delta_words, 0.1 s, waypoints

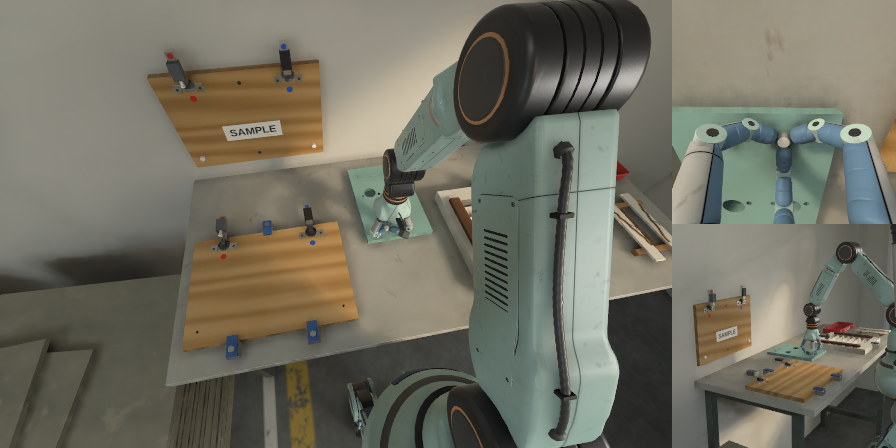R 143 664 429, 0 100 1, -95 0 32, 18, tips 0 -18 132, 15 8 132, -14 8 132. Base. Camera 679, 0 83 56, 100 0 0

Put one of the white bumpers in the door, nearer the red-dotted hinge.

R down 1 tipaway 1 close 2t500500500i499500500m500500500 B500500500
